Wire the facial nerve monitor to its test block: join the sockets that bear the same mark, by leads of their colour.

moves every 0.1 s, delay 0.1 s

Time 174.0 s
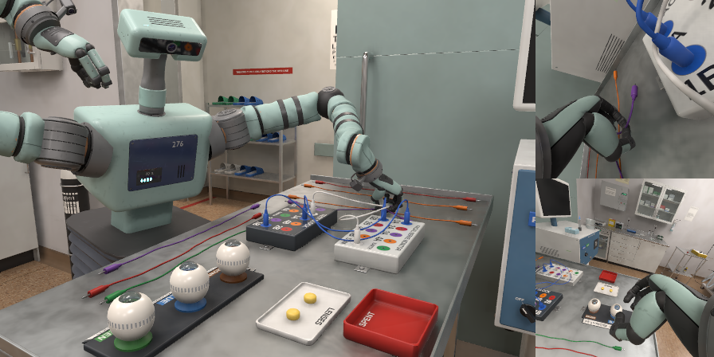C513 R436506422536587535569500428010t514523590i515556591m505536563e340508422 L576585509501594535400500503000t514466590i516459591m506462553e546517566

L499499501
hold
hold
hold
hold
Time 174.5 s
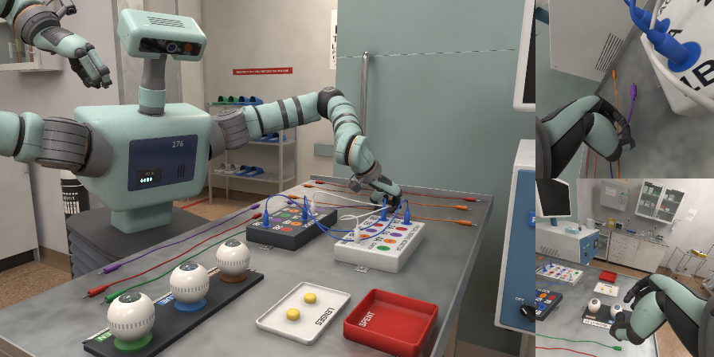C513 R436506422536587535569500428010t514523590i515556591m505536563e340508422 L576585509501594535400500503000t514466590i516459591m506462553e546517566

hold
L499498500
hold
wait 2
Lt502488493i502510492m500500501
Lt501499499i500497498m499501504
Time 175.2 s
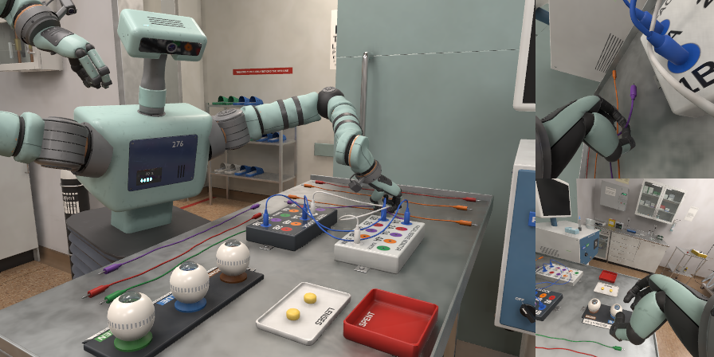C513 R436506422536587535569500428010t514523590i515556591m505536563e340508422 L576585509501594535400500503000t514466590i517459590m506462553e546517565

Lt500512502i498483501m499499506
Lt500518501i497478501m500501508
Lt499517501i497481502
Lt499510500i498491500
hold
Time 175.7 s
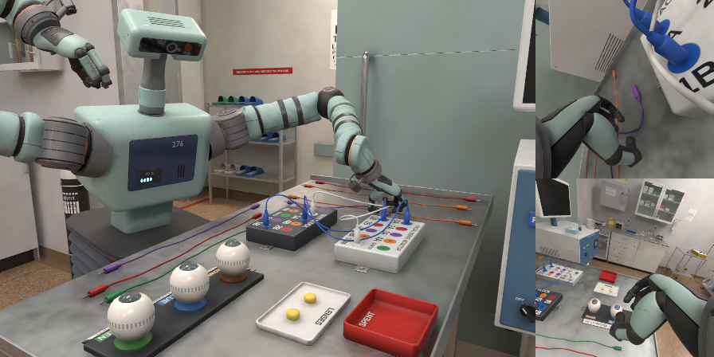C513 R436506422536587535569500428010t514523590i515556591m505536563e340508422 L576585509501594535400500503020t513484591i513437592m506464562e546517565

hold
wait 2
L499493501
L499487501
L499479501
L499473501t500497500i500503500
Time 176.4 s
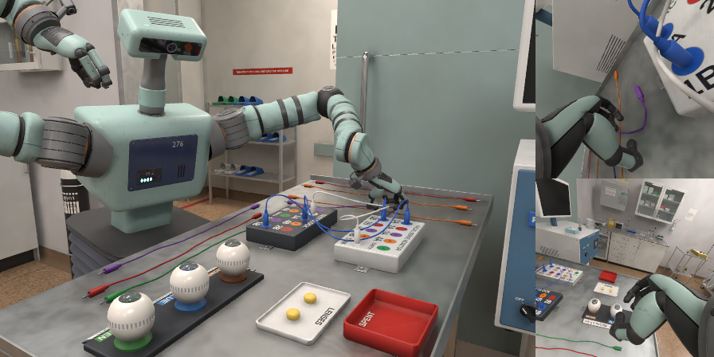C513 R436506422536587535569500428010t514523590i515556591m505536563e340508422 L576580509501594535400500503022t513485591i513436591m506464562e545515567

L499475501t501495499i501505500
L499482501
L500490501t501497500i501505500
Lt500498500i500504500
hold
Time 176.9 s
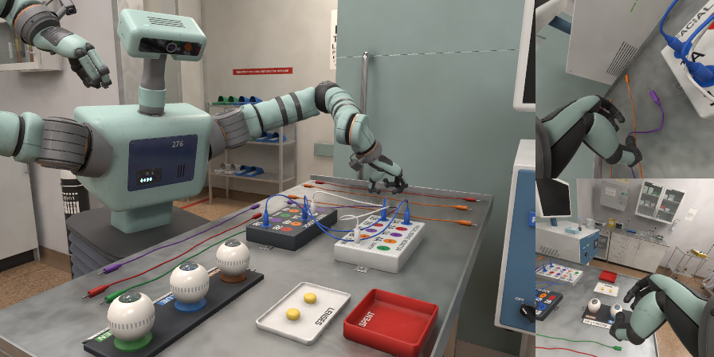C513 R436506422536587535569500428010t514523590i515556591m505536563e340508422 L576572509501594535400500503014t514480590i514442591m506464562e544512568

Lt500498500
Lt500499499i500503499 B500501501
Lt501500500i500500501 B501507510
Lt500498499i500503499 B503518527
Lt501492498i502508497m500500498 B505529544
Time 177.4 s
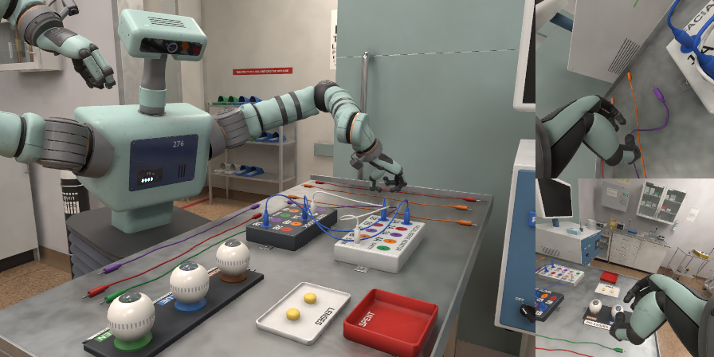C513 R441506424535586536572500431010t514523590i515556591m505536563e347508421 L578571517501594535400501499010t514478590i515445591m506464562e546512575

R507497507499501501500 L506503505499500501500t500499500i500499500m500499500 B506536555
L504502504t500501501 B507539559
R499498502 B506538556
B505531546
B503520530
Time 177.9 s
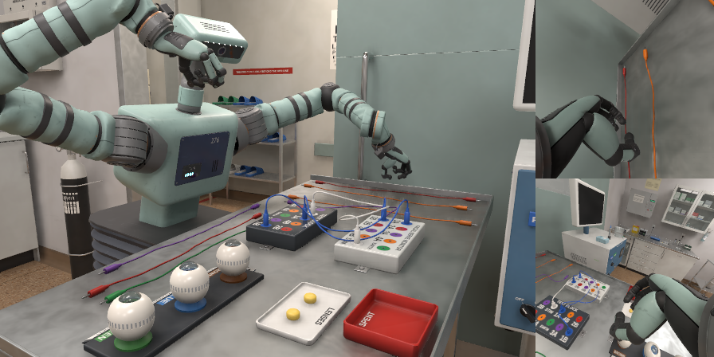C513 R483506449526587542585500447010t514523590i515556591m505536563e387508422 L596573568492594533403500478010t514476590i515445591m506463562e550512613

B501508512
hold
hold
hold
hold
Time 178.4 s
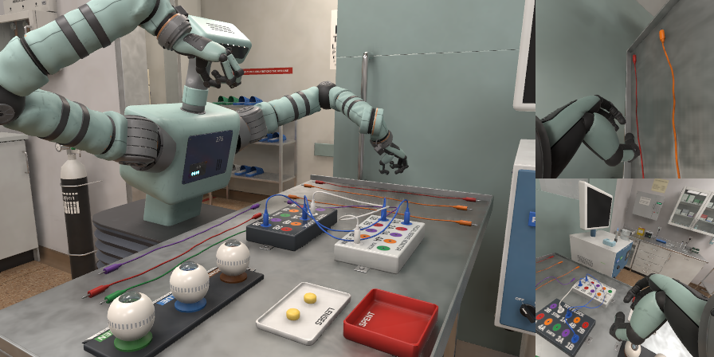C513 R482506447526587543585500448010t514523590i515556591m505536563e391508423 L595572568492594534403500477010t514476590i515444591m506463562e550512617

hold
hold
hold
hold
hold
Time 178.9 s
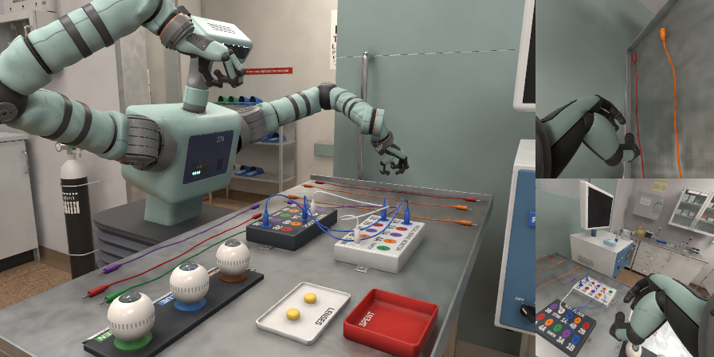C513 R483506448526587542585500448010t514523590i515556591m505536563e391508423 L596572569492594534403500477010t514476590i515444591m506463562e550512617

L499498497500503500500
L498498493501507500500
L497498489501512500500
L496497486502515500500
L495496484502516500500
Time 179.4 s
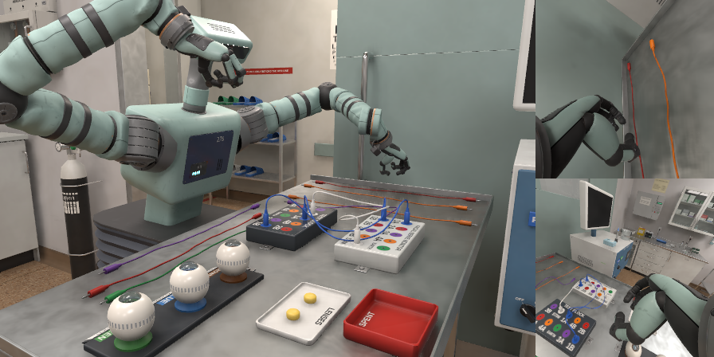C513 R483506448526587542585500448010t514523590i515556591m505536563e391508423 L595571563499593537400500496010t514476590i515444591m506463562e550513617

L496497482502517500500
L496497481502518500500
L496497481502518500500
L495497480502518500500
L495497480502518499500
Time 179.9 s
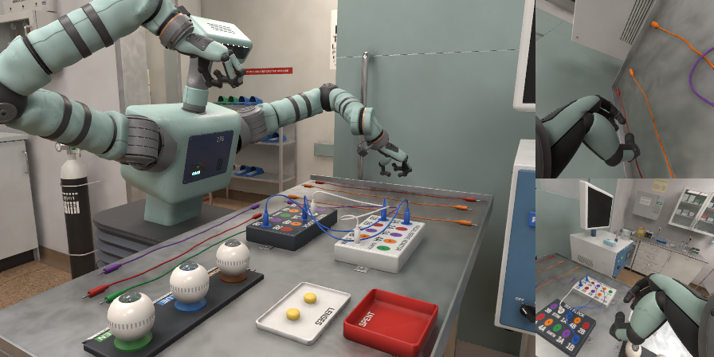C513 R483506448526587542585500448010t514523590i515556591m505536563e391508423 L594571553511591540404500527010t514476590i515444591m506463562e552514615

L495497481501518499500
L495498481501518499500
L495498480501518499500
L496498480502518499500
L496497480502518499500
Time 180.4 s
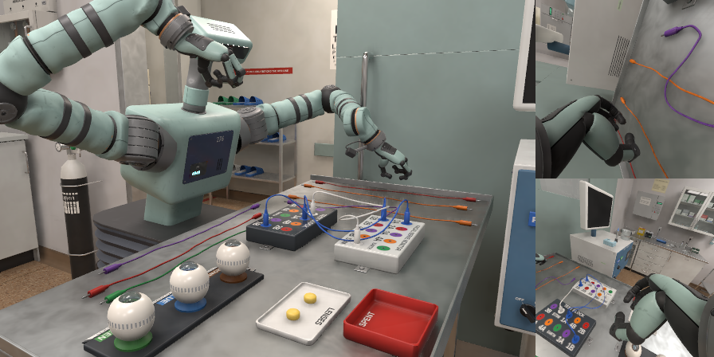C513 R483506448526587542585500448010t514523590i515556591m505536563e391508423 L592570542526589536419500558010t514476590i515444591m506463562e553515613

L495497480501518499500
L495498479501518498500
L495498479501518498500e503502494
L495498479501518499500e502500494
L495498479501518498500
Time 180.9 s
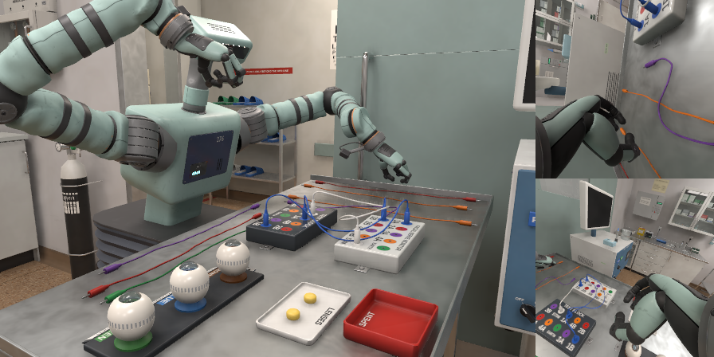C513 R483506448526587542585500448010t514523590i515556591m505536563e391508423 L590569528541587527446499584010t514476590i515444591m506463562e554516610

L496499479500518498500
L496499479500518498500
L495499479500519498500
L495500479500518498500
L496501479500518498500
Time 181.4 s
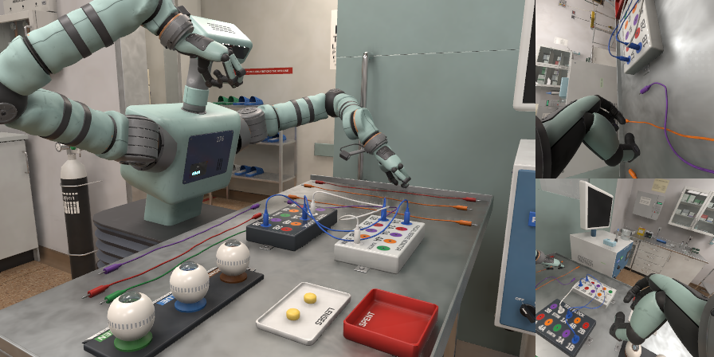C513 R483506448526587542585500448010t514523590i515556591m505536563e391508423 L588570515551585511478500598010t514476590i515444591m506463562e556519606

L496501479500518498500
L496503480500518498500
L496505480500518497500
L496506480499518497500
L496507480499518498500
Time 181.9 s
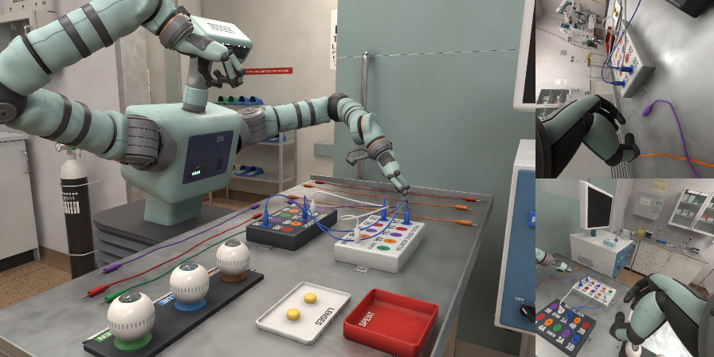C513 R483506448526587542585500448010t514523590i515556591m505536563e391508423 L586572504555583495510500600010t514476590i515444591m506463562e558522601

L497508483499515498500
L497509487499512498500
L498507491500509499500
L498505494500507499500
L499502498
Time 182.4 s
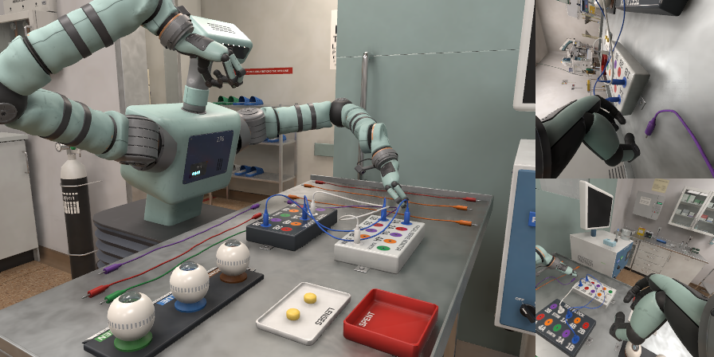C513 R483506448526587542585500448010t514523590i515556591m505536563e391508423 L585577496555581482531500595010t514476590i515444591m506463562e559526597

L499500500
hold
hold
L499502501499500498500
L500506501498501494500e501506499
L501511501497501491500e501511502
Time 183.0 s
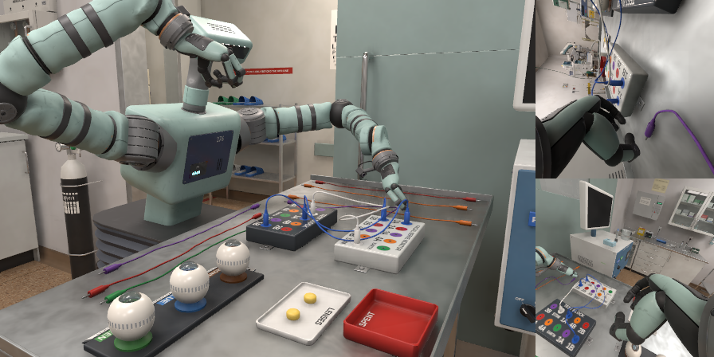C513 R483506448526587542585500448010t514523590i515556591m505536563e391508423 L585579496558579480532500595010t514476590i515444591m506463562e560527597

L501515501496501489500
L500516501496501490500
L500516501497500492500
L500512501498500495500
L499508501
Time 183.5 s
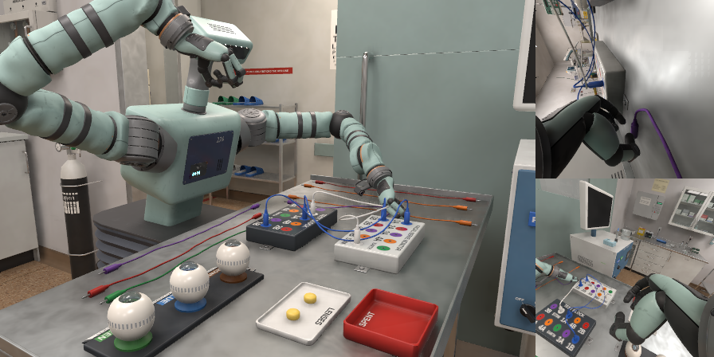C513 R483506448526587542585500448010t514523590i515556591m505536563e391508423 L586587496569568476533500594010t514476590i515444591m506463562e560538599

L499503501
L499500501
hold
Lt500497499i500503499
Lt501494498i501505498m500500497
Lt501495499
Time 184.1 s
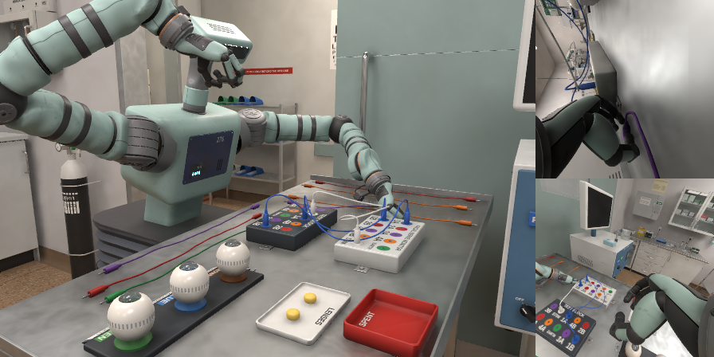C513 R483506448526587542585500448010t514523590i515556591m505536563e391508423 L586589496570567475533500594008t514475590i515446591m506463562e560539599

L500499501t501496499i501504499
Lt501495499i501505499m500500497
Lt501495498
Lt501495498i501505498m500500497
Lt501493497i501507497
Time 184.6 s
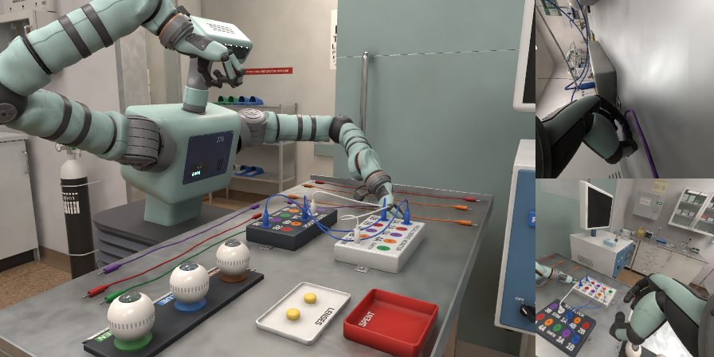C513 R483506448526587542585500448010t514523590i515556591m505536563e391508423 L586589496570567475533500594001t515470589i516450590m506463557e560539599

Lt501494497i501506497m500500498
Lt501492496i501508496m500500498
L499498501t501489495i501510495m500500498
L499490500501498502500t502488493i502512493m500499498
L499480499502497506500t502489494i503511494
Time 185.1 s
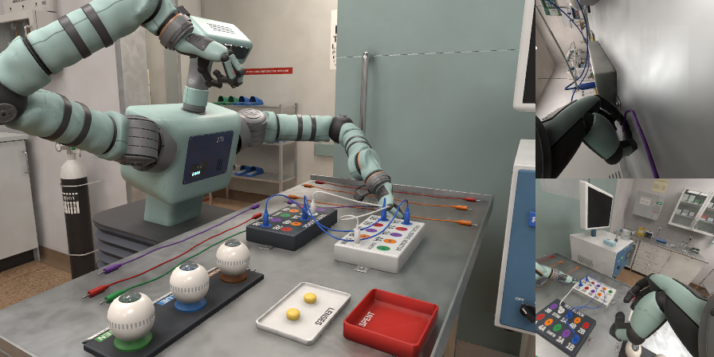C513 R483506448526587542585500448010t514523590i515556591m505536563e391508423 L586588496569568476533500595001t515470589i515450590m506463554e560538599

L498473497503495509500t501493496i501507496m500499498
L497468495503493512500t500495498i498505498m500500499
L495467492503492514500t501495498
L494468490504492515500i500505497
L494469489503491515500t501492497i501508497
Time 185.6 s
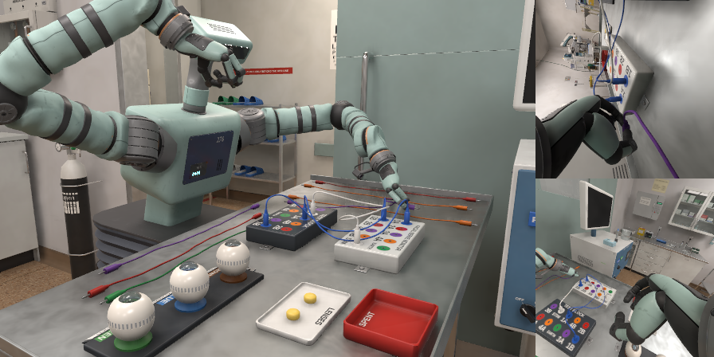C513 R483506448526587542585500448010t514523590i515556591m505536563e391508423 L585574493556582488521500598001t515470589i515450591m506462552e560523592

L493471489502491516500
L492474489502492516500
L492475488501491516500
L492477488500491516500
L492480488500492515500t501491495i502509495m500500501
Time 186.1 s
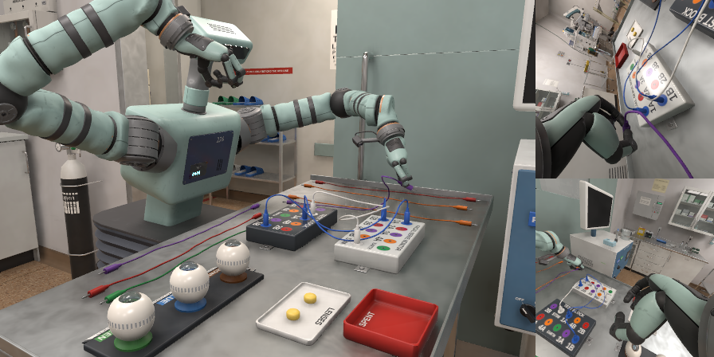C513 R483506448526587542585500448010t514523590i515556591m505536563e391508423 L580560486529596499504500600001t515470590i515451591m506462552e558516582

L492482487500492515500t501489494i502510494
L492485487499491515500t502487493i503512493e497495481
L491487487498491515500t502485491i503514491e497496483
L491489487498492515500t502484490i503515490e497499485
L491491487497492516500t503482489i504516489e498502485
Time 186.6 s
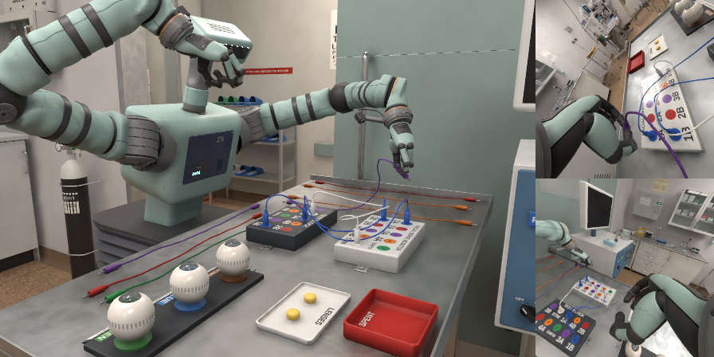C513 R483506448526587542585500448010t514523590i515556591m505536563e391508423 L575552479500600500488500599001t515470590i515451591m506462553e557513573

L491494487497491516500
L491496487496491515500t503481489i504517488
L491497487496491515500i504517488
L490499487495492515500
L490502487494492514500
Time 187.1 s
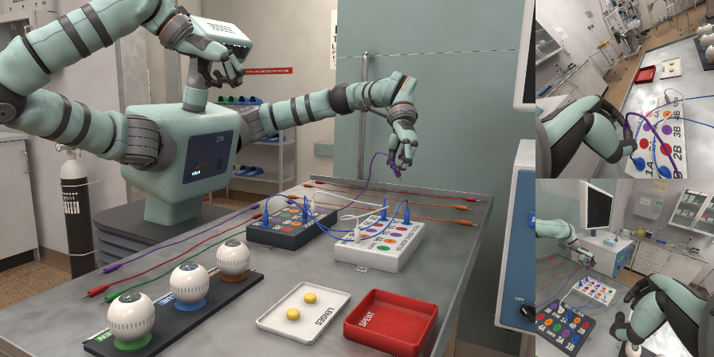C513 R483506448526587542585500448010t514523590i515556591m505536563e391508423 L569550470471595492471500596001t515470591i515451591m506462553e556515567

L490505488494491514500
L491509488494491514500
L491516489493492514500t502483489i504516489
L492522491493492514500t501487493i503512493m500500499
L494526494494493512500t500491495i502509495
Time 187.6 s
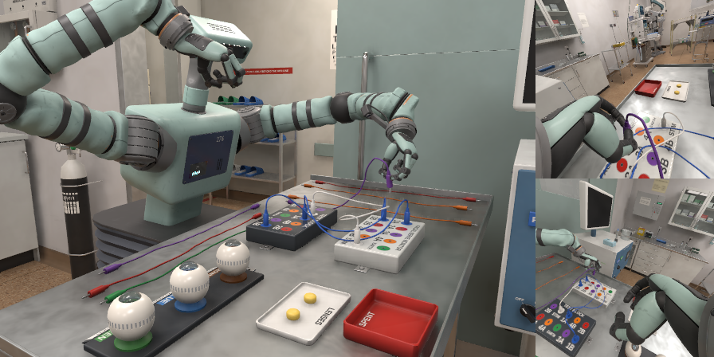C513 R483506448526587542585500448010t514523590i515556591m505536563e391508423 L563556462449582475456500590001t515470591i515451591m506462553e558524566

L496528497495494509500e503521501
L498523499496496506500
L499516501498498503500
L499508502
hold
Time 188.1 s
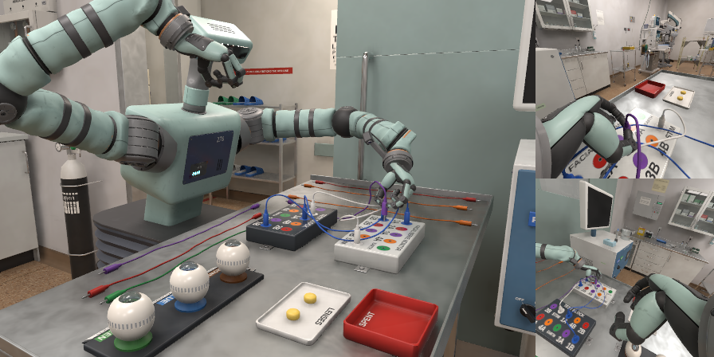C513 R483506448526587542585500448010t514523590i515556591m505536563e391508423 L561568460441573466449500586001t515470591i516451592m506462552e559531567

hold
L499498501
hold
L499496501
L499493500500500501500
L497491500
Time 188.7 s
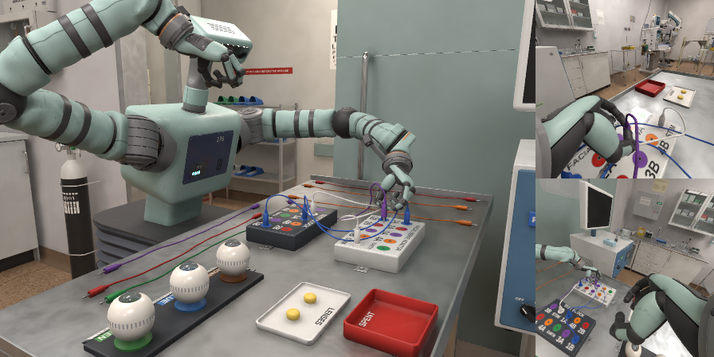C513 R483506448526587542585500448010t514523590i515556591m505536563e391508423 L561567460441573466449499586001t515470591i516451592m506462552e559531567

L494491500500500501500
L491495501
L489500503
L490504505
L492507506
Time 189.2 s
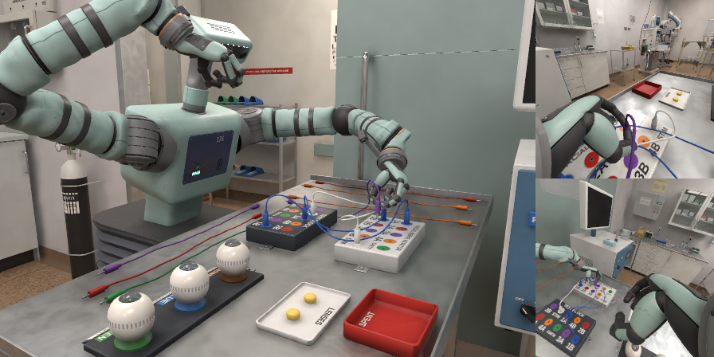C513 R483506448526587542585500448010t514523590i515556591m505536563e391508423 L557567460440573466449499586001t515470591i516451592m506462552e559529568

L495509506
L498509507
L499508506
L499506504
L499505503
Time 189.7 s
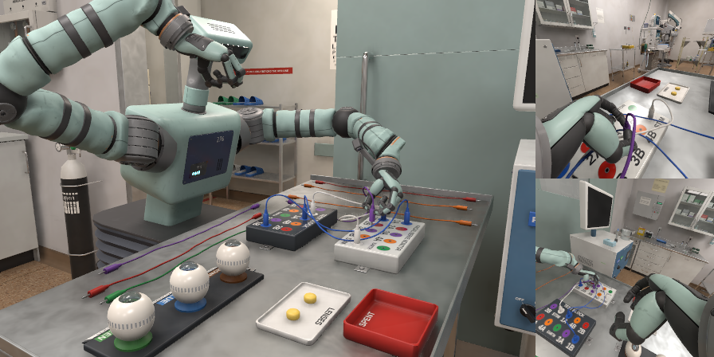C513 R483506448526587542585500448010t514523590i515556591m505536563e391508423 L556572462440573466449499586001t515470591i516451592m506462552e559532570

L499504502
L499504501
L500503501
Lt501490495m500500501
L499501502t501488493i501511494
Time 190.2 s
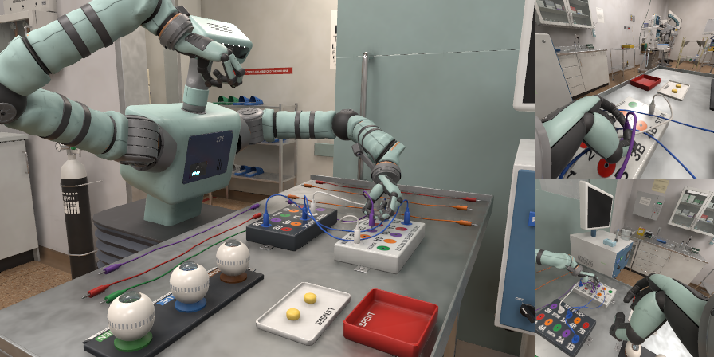C513 R483506448526587542585500448010t514523590i515556591m505536563e391508423 L556574463440573466449499586001t515470591i516451591m506462552e559533570

Lt502486492i502513493
Lt502484491i503514492
Lt502483490i503516490
L499500501t503480486i505519486
L499501501t503476483i505522483
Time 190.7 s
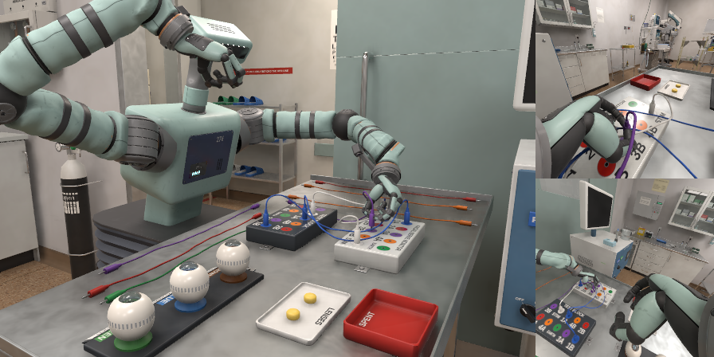C513 R483506448526587542585500448010t514523590i515556591m505536563e391508423 L556574463440573466449499586001t515470590i516450592m506462553e560533570

L498502501t503476482i505523482
hold
hold
L499503501
L498505501
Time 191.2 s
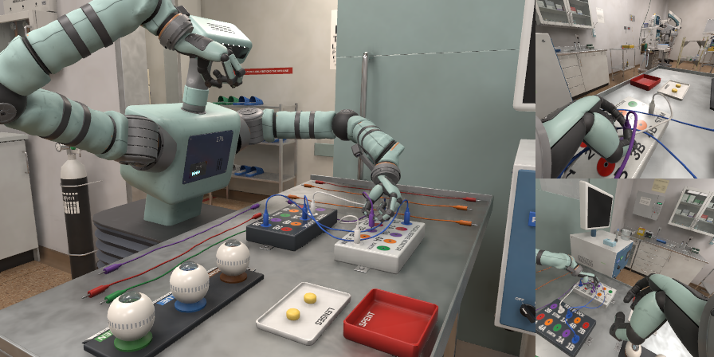C513 R483506448526587542585500448010t514523590i515556591m505536563e391508423 L556575463440573466449499586001t515469590i515450592m506462553e559533570

L498506502
L499505502
L499507501
L498508501
L499506501
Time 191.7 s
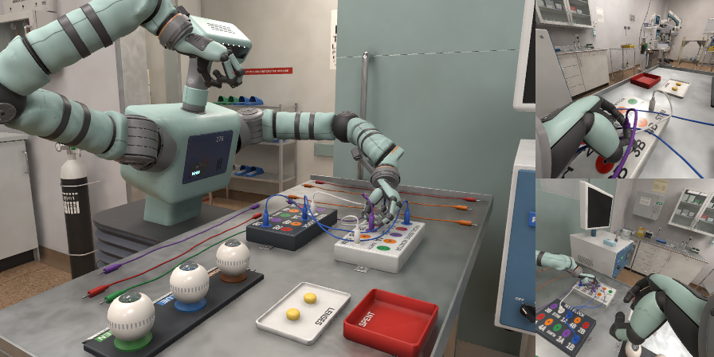C513 R483506448526587542585500448010t514523590i515556591m505536563e391508423 L555577463440573466449499586001t516469591i515450592m506462553e560535570

L499505502
L499505502
hold
hold
L499507502
L499508502
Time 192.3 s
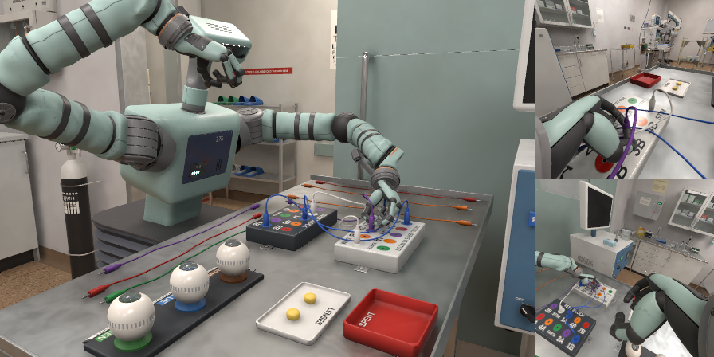C513 R483506448526587542585500448010t514523590i515556591m505536563e391508423 L556577463441573465449500586001t516469590i515450592m506462553e559535570

L499509502
L499507501e499502499
L499505502
Lt502475481
hold
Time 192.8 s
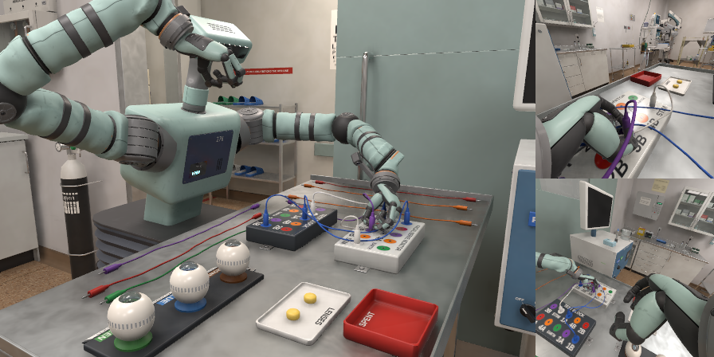C513 R483506448526587542585500448010t514523590i515556591m505536563e391508423 L556579463441573465449499586001t517469590i515450592m506462553e559536570

hold
hold
L499501501t502477483i505522483
L499500501t500486491i503514491m500501503
Lt498500498i500502498m500502506
Lt498506500i500496499m500502507
